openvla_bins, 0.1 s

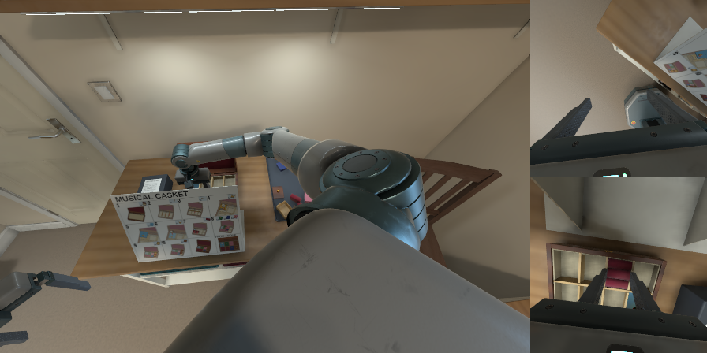R -296 85 844, 1 61 79, -100 8 -5, 52. L -550 348 461, 0 61 79, 64 -60 47, 128. Base. Head -50 52. Camera 769, 0 -61 -79

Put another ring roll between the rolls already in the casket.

128 128 128 128 128 128 134 128 128 128 128 128 128 255 128 128 128 128 128
